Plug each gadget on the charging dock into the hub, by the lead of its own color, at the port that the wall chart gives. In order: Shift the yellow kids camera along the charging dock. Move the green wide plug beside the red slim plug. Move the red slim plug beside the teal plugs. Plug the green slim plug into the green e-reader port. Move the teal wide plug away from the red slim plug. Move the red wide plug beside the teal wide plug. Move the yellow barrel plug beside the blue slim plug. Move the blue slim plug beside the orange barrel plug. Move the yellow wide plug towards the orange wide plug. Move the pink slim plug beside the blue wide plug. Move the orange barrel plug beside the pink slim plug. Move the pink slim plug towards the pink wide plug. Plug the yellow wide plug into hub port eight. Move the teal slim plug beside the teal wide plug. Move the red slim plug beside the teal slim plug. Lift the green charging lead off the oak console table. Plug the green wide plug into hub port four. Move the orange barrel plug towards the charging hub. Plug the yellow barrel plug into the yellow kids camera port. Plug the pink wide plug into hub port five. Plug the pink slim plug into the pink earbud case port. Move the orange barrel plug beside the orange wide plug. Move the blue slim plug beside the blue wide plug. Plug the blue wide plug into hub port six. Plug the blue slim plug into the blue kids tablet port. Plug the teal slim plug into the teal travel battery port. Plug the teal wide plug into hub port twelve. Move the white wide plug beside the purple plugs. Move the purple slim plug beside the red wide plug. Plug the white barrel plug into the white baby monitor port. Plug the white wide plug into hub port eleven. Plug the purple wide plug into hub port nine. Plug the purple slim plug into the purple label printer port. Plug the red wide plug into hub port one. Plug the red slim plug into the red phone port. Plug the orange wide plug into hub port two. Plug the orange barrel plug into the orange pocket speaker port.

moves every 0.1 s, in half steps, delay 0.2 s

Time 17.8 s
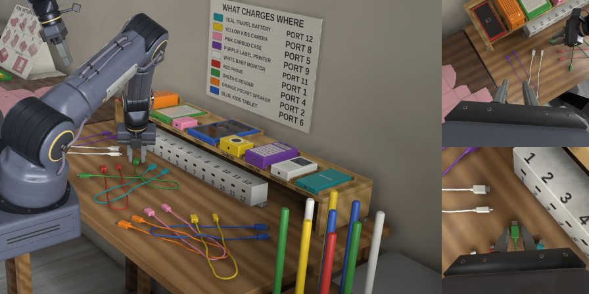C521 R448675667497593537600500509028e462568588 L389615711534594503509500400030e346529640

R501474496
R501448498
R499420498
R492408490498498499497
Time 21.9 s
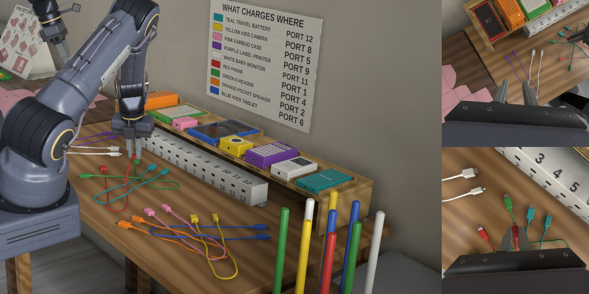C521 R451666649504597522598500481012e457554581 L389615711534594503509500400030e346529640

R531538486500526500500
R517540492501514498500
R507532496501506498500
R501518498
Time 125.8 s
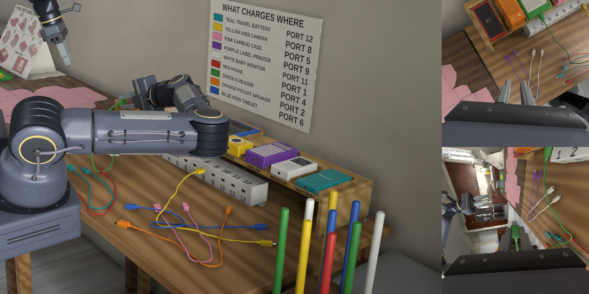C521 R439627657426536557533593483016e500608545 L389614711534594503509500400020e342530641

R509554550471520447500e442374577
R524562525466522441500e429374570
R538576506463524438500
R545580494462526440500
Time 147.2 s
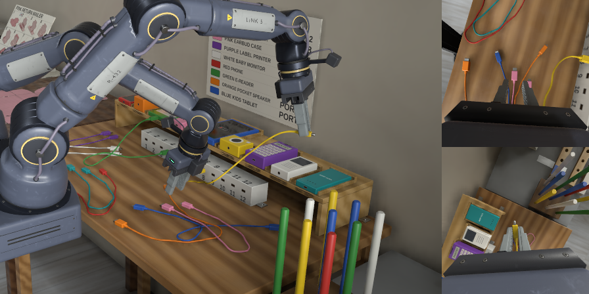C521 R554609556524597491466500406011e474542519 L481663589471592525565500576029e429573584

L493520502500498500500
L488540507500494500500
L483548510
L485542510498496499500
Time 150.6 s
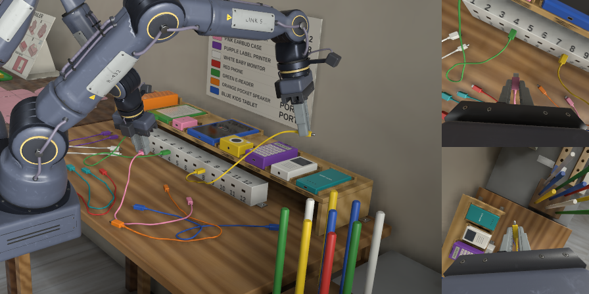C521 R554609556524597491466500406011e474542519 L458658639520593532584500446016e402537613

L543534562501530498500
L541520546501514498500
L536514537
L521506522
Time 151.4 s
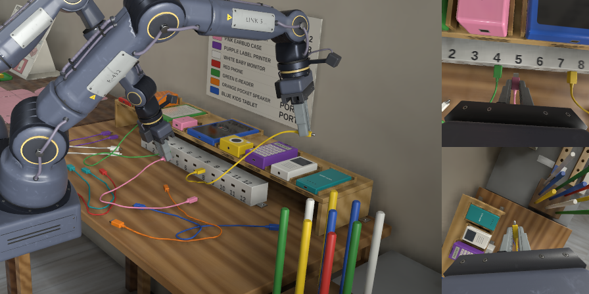C521 R554609556524597491466500406011e474541519 L471668657530592524564500423016e408551636

hold
hold
L498500499
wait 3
L507500506
L513500512
L517500515
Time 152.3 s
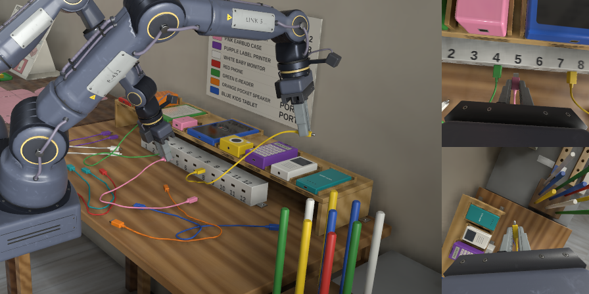C521 R554609556524597491466500406011e474542519 L472669657530592524564500423016e408551636

L515498514500500500500
L513498514
L515500514
L520500518
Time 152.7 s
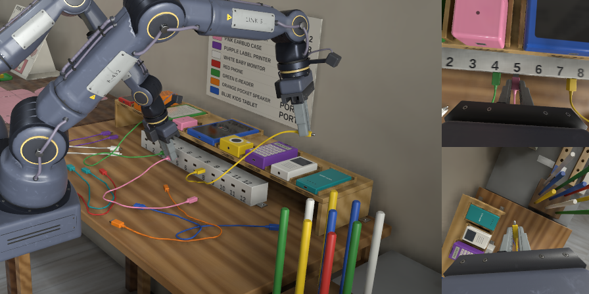C521 R554609556524597491466500406011e474541519 L475669660529593524564500423016e409553639

L521500520
L516500517
L515500514
L506500508
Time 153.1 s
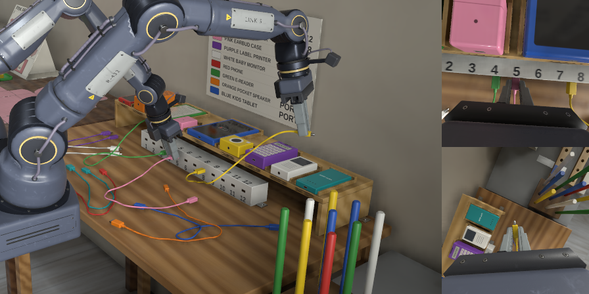C521 R554609556524597491466500406011e474542519 L476669661527593523564500423016e409555642

L498500499
L494500498
hold
L496498499
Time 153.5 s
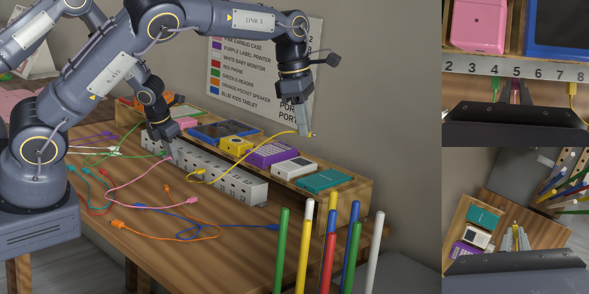C521 R554609556524597491466500406011e474542520 L476669661529593524564500423016e409555641

hold
hold
hold
R510494517500514500500
R525490536500528500500 L496498499500500500512
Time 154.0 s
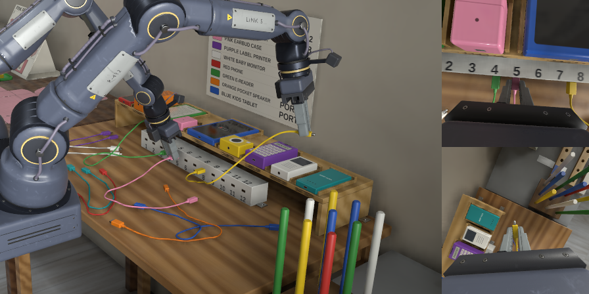C521 R554609556524597491466500406011e474541519 L476669661529592524564500423016e409554640

R541486555500540500500
R546484558499546498500 L494494498500500500510
R542484557499544498500 L491476494
R533486546499536498500 L486452490
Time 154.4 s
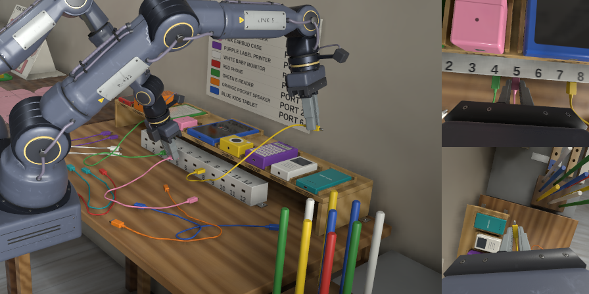C521 R561607564521597486446500416011e480547528 L476669661529592524564500423024e409554640

R515492527500522500500 L481424485
R504496509 L479408480e444452501
L485408463
L494422445
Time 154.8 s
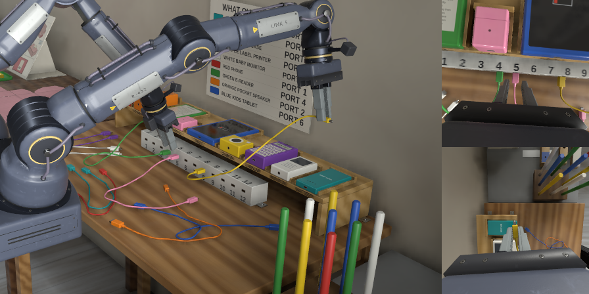C521 R567606572518597481429499429011e488561545 L473657658530592525564500423026e403548638

L513448412499498502500
L529474392
L539492378500498500500
L540498374500498500500
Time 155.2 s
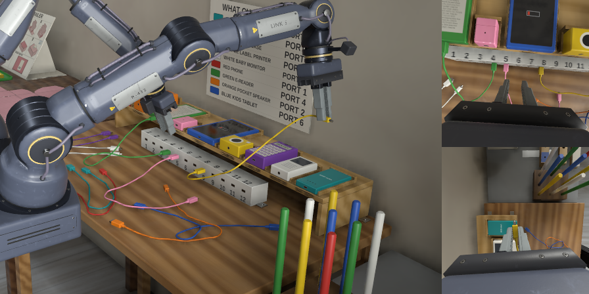C521 R567605572518597481429499429011e488562546 L474644644529592525565500424026e396539633

L540500376
L539502380498498499500
L536514390498496499500e547528442
L530532405e548536447
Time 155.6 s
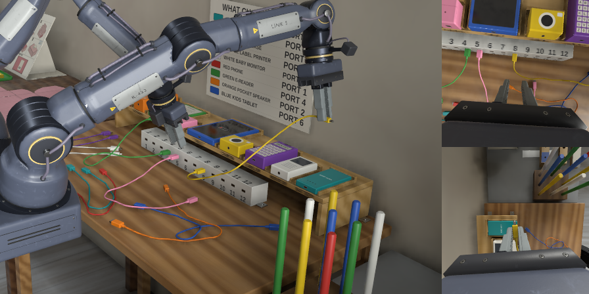C521 R567605572518597481429499429011e488562546 L483643618528593525566500425026e405540619

R496498501 L519558439e546542459
L508576471
L502574494
L498562499
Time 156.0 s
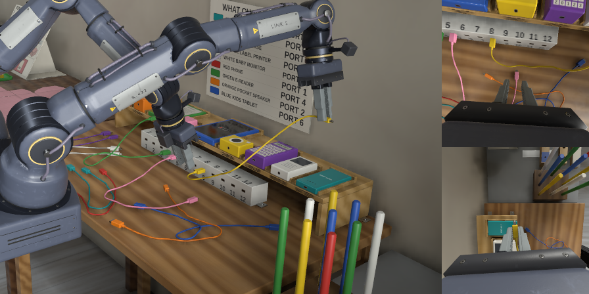C521 R567605572518597481429499429011e488562546 L489652601527593525567500426026e414547607

L496534499
L496512501
L498498501500500500500
L498498501
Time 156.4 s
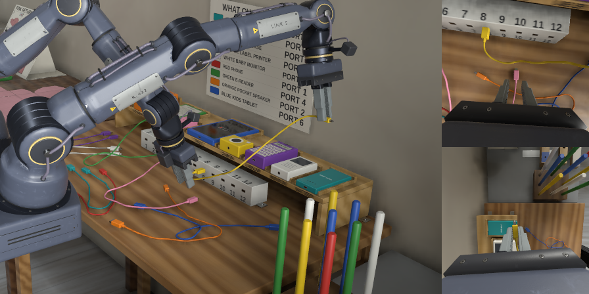C521 R567605572518597481429499429011e488562546 L489663601528593525567500426026e419553604

hold
L498502499
L505518504501496498500
L512538508500494500500
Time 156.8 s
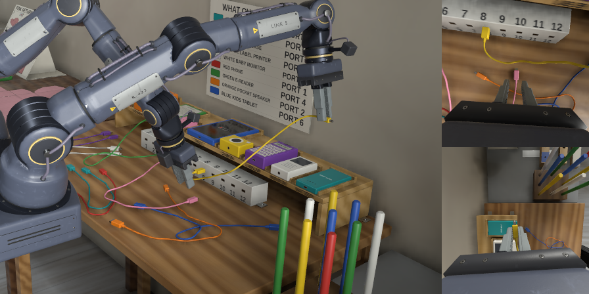C521 R567605572518597481429499429011e488562546 L489663601527593525567500426026e419553604

L512546509500494500500
L511542511500494500500
L508534510
L506528510
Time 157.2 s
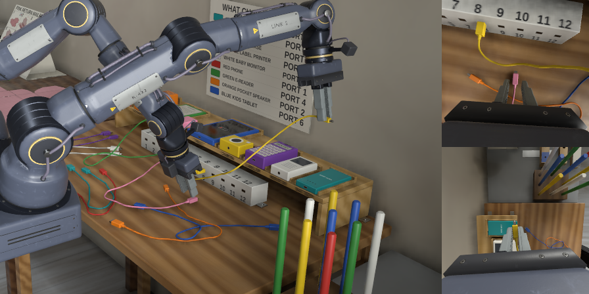C521 R567606572518597481429499429011e488562546 L491671603526593526570500429026e423558603

L503516505
hold
hold
L496498501500500500474
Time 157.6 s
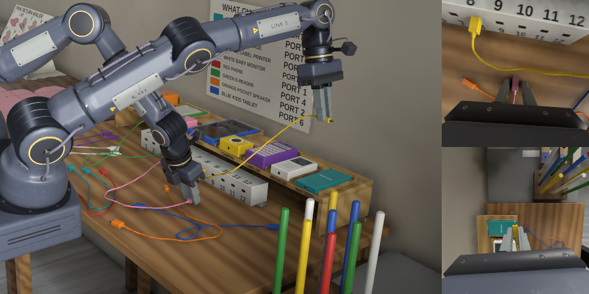C521 R567605572518597481429499429011e488562546 L493676604526593526571500429026e426563602

hold
hold
L498498499
hold
hold
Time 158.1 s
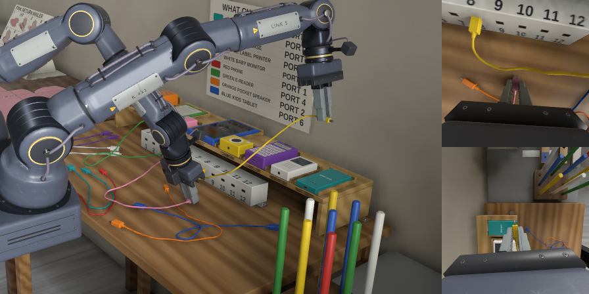C521 R567605572518597481429499429011e488562546 L493676604526593526571500429013e426563602

hold
hold
L488476499
L478450496
L470424496501502498500
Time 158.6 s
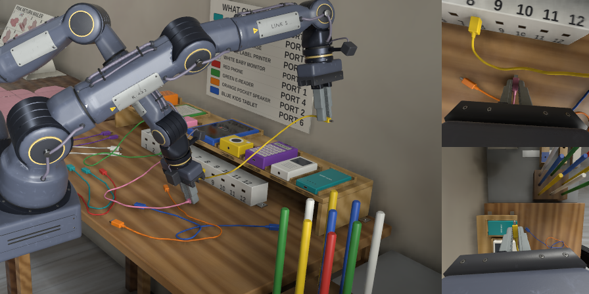C521 R567605572518597481429499429011e488562546 L493676604526593526571500429013e426563602

R494498498501500498500 L465414499e455438521
R496498499 L459410512500498500500
R493498502500498500500 L451412528499494502500
R475504510500488500500 L446418547499490502500
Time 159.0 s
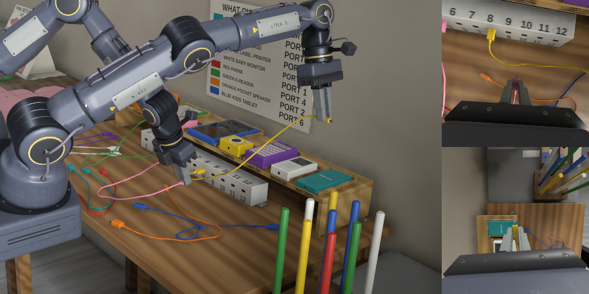C521 R567605571518597481429500429011e488561546 L487660604527593526570500429013e419552604

R448512515500478500500 L444422561500486500500
R424516519500468500500 L442426569500484500500
R415520524500460500500 L442426569500484500500
R409524529502456501500 L441426571500484500500
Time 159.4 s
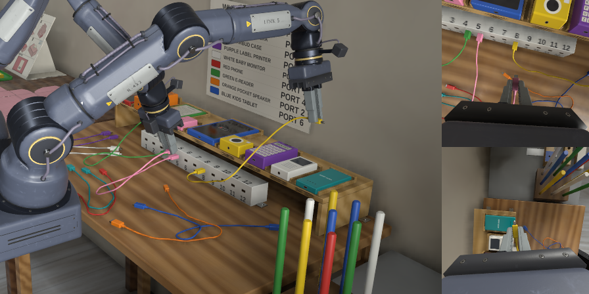C521 R561607574520596483437500422011e484554541 L476643614525593528575500434013e405539611

R407524529502456501500e464460457 L442428569500484500500
R407524529499456502500e467466462 L441428571500484500500
R409526529499456502500e471472471 L441428573501484502500
R412534542499454502500e479480484 L445434580501484502500
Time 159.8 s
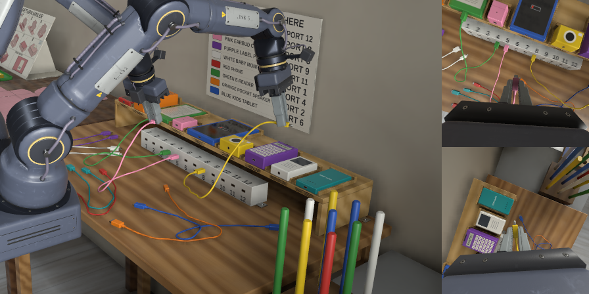C521 R542613580525596491465500406011e475542531 L464628629522593530582499443013e389530619

R417544552500452500500e490494497 L450446586500484500500
R424556566500448500500 L453454597500484500500
R430562574500446500500 L454464599500482500500
R432566581499444502500 L458468602500482500500
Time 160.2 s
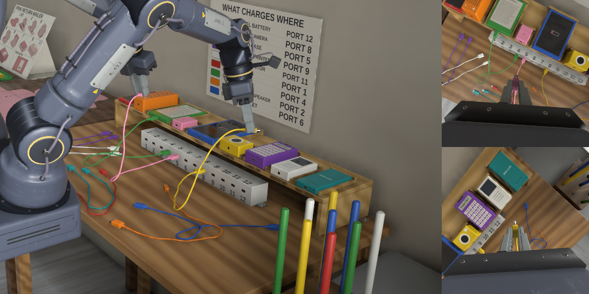C521 R525621589527596499498500400011e470538527 L454615646518593533588499453013e374526625

R432566583501442502500 L459468605502482501500
R430564581502444501500 L460468603502484501500
R436562576502448501500 L458468601500484500500
R455556573500456500500e532542550 L458468602500482500500
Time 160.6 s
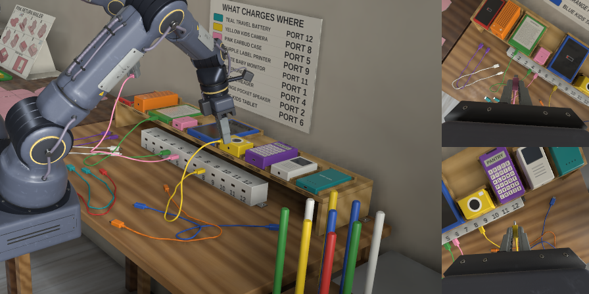C521 R511635606524597509538500408011e474542534 L445609668513593535593500464013e367526629

R484548568500466500500 L459468605502482501500
R512532553500482500500 L460470601502484501500
R528520541 L460468603502484501500
R523506521 L458468602500482500500
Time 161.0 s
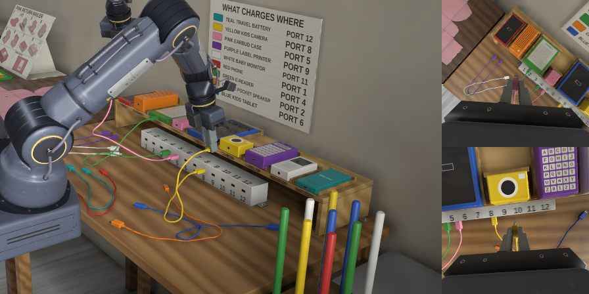C521 R504647621520597516563500423011e480549544 L437602689509593536597500476013e364527633

L461468599500482500500
R501498498502500499500 L466474580502486499500
R499498498 L474480559502490499500
L485488531
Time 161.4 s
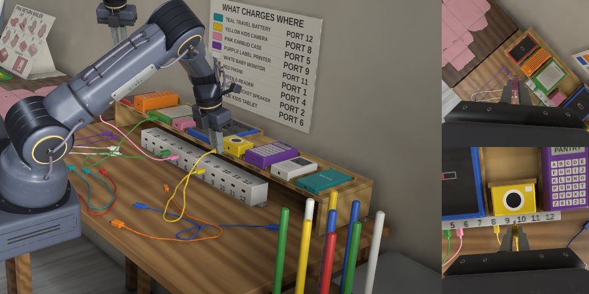C521 R508648625520597516564500423011e482554548 L429596711504593537599500488013e366529639

L495494511
hold
hold
hold
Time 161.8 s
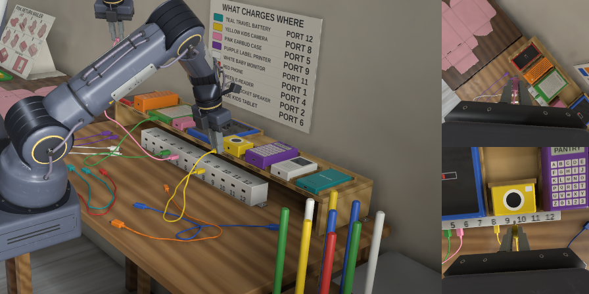C521 R508648625520597517564500423011e482554548 L426594717503593537600500491013e367531641

hold
L501498496
R501498498
hold
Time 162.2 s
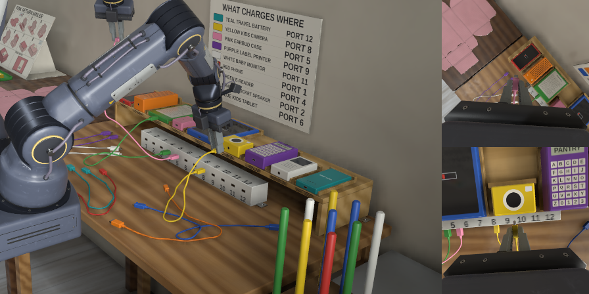C521 R508648625520597517564500423011e482554548 L427594717503593538600500491013e367531641

hold
hold
R508500502
R515502506
R518502511
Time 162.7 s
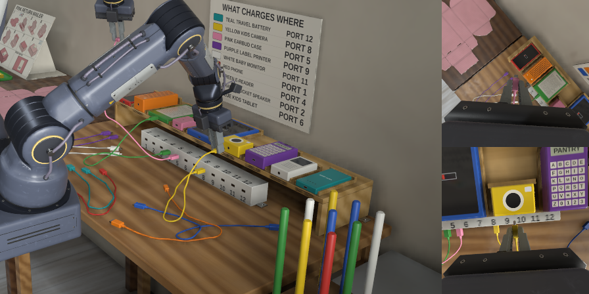C521 R509648625520597517564500423011e482554548 L427594717504593538600500491013e368531641

R515500512
R513498512
R519498515
R522502516 L501500498
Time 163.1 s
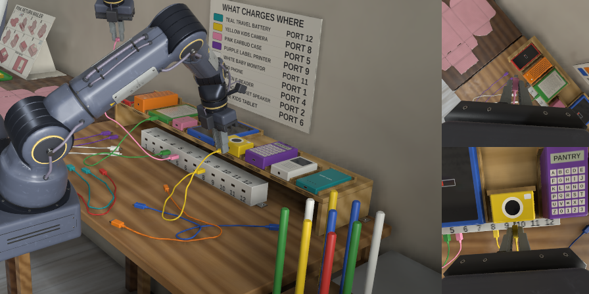C521 R512649627519597516564500423011e483556550 L427594717504593538600500491013e368531641

R524502519
R519502513
R518502511
R509502505
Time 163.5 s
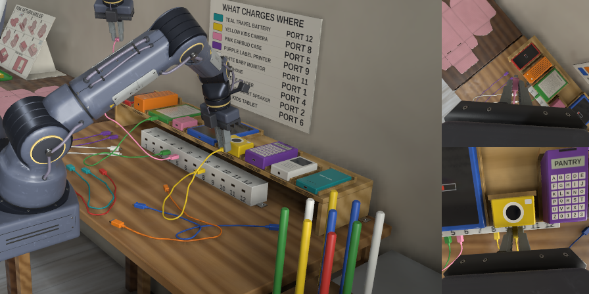C521 R513648629518597515564500423011e484559552 L427594716504593538600500491013e368531641

R501502498
R499500496
hold
hold
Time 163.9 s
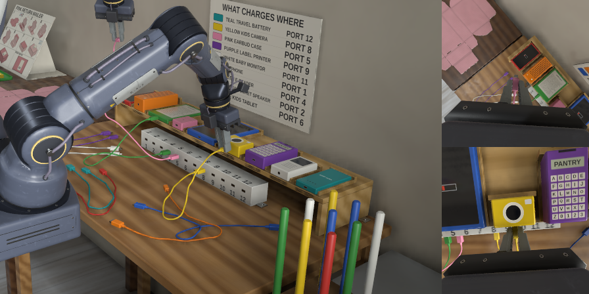C521 R513649629520597516564500423011e484558551 L427595717503593538600500491013e368531641

R501500498500500500512 L497496497500500500500
L499498498
hold
hold
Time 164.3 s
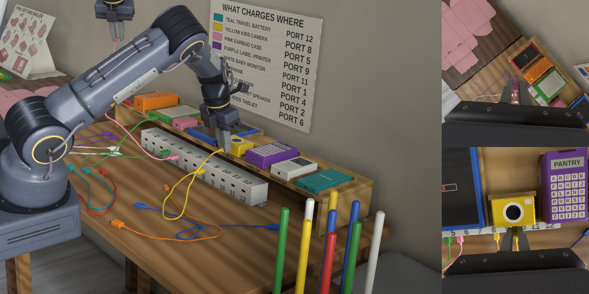C521 R513649629519597516564500424011e484557551 L427594717503593537600500491013e368531641

hold
hold
R499500498
hold
R496494499501500498513
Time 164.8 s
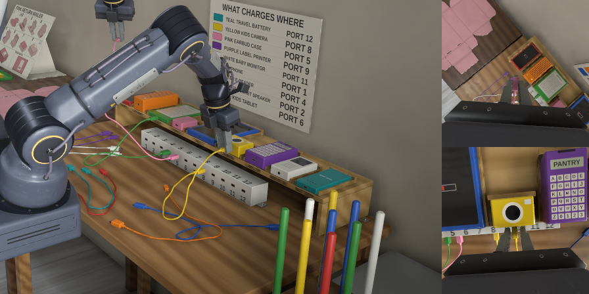C521 R514649628520597516564500423023e484557551 L427594717503593537600500491013e368531641

R489474495500496500500
R480456488500488500500
R461460483500464500500e498482460
R441480482500440500500e507492452
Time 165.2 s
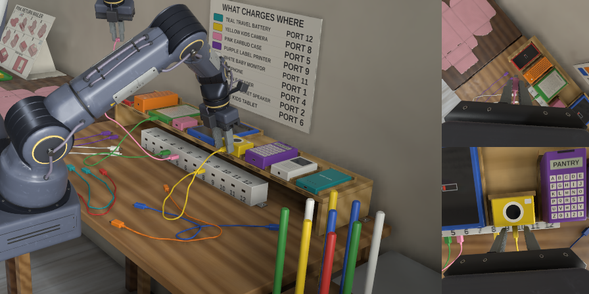C521 R513647628520597517565500424036e483556550 L427594717503593537600500491013e368531641

R432494482500424500500
R430498483500420500500
R431502481500418500500
R430502483500418500500
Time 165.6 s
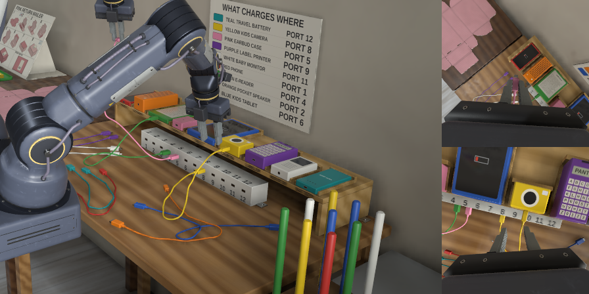C521 R502642625512597523589500454036e483553541 L427594717503593537600500491013e368531641

R430502483499418502500e523524475
R428504482499418502500e526530482
R434514482500420500500e525536490
R442528484500424500500
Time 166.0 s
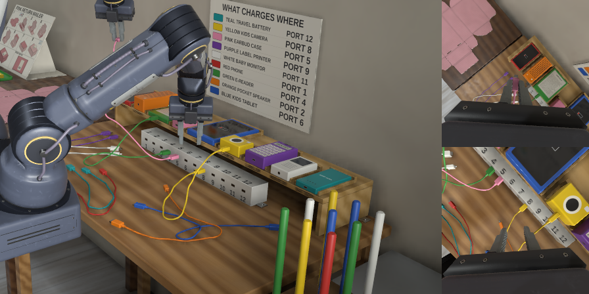C521 R487642622497597526599500512036e486555534 L427594717503593537600500491013e368531641

R463556490499442502500
R481578495499458502500
R490582497500470500500
R496564499502480501500
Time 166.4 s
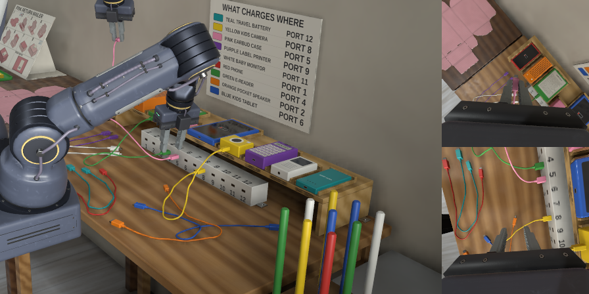C521 R476648619485597521580500560036e491563534 L427594717503593537600500491013e368531641

R499536498
R501512498501498498500
hold
hold
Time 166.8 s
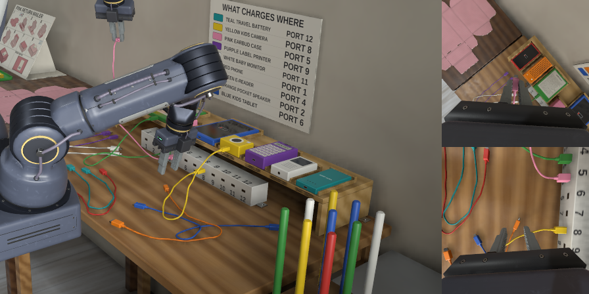C521 R475662619481596518570500572036e495572537 L427594717503593537600500491013e368531641

R494518507500502500500
R488536515500504500500
R485542517
R489540511e506532522
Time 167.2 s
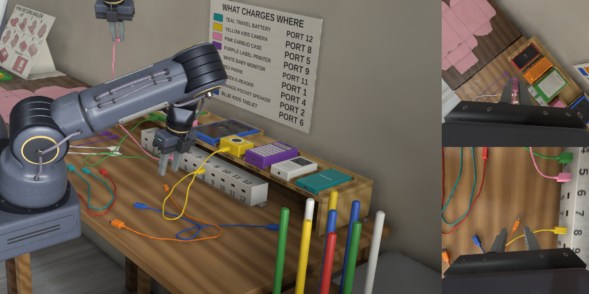C521 R475664619482597518570500572036e495573539 L427594716503593537600500491013e368531641

R492538506
R495536503
R504524495
R512510487
